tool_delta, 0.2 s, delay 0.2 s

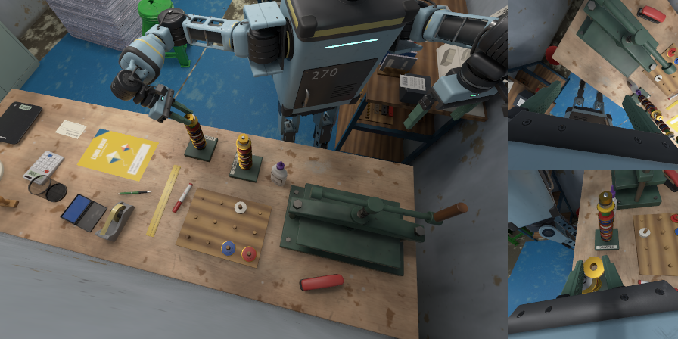R -240 711 536, 71 70 -3, -3 -1 -100, 32. L 415 489 358, 0 100 0, -98 0 -20, 110. Base. Camera 985, -1 91 42, 100 1 0

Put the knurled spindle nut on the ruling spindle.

R491467492501500500492 L500500500 B500500500
